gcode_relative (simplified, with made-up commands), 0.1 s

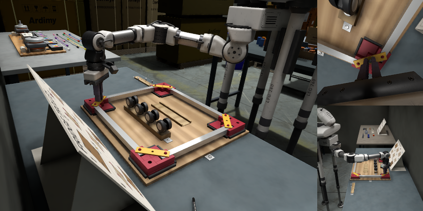R 843 -42 47, 0 0 -100, 58 81 0, 10. Base. Camera 917 778 420, -34 -83 -45, -93 36 5

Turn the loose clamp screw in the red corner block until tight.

G91 G1 X0.0 Y0.0 Z0.0 A0.1 B-0.2 C-12.3 S0.0
